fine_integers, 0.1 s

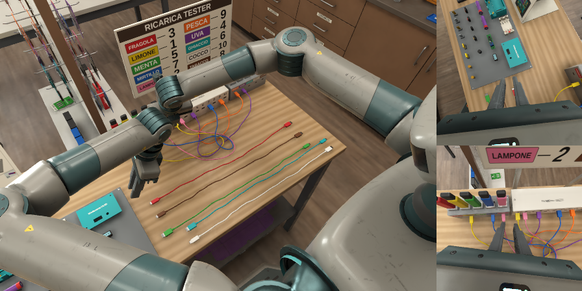R 732 72 108, 39 -7 -92, -20 -98 -1, 23. L 549 288 128, 8 38 -92, 98 -20 0, 21. Base. Camera 89 318 876, 49 -35 -80, -57 -82 1
73230,7246,10805,30267,-3059,6308,2308,54930,28754,12839,-22182,-18020,-4414,2068,0,0,0

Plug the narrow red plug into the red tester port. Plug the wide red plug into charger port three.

70360,325,11097,29263,-6483,5965,2308,54980,27502,12021,-21840,-18411,-4439,2068,10,6,2
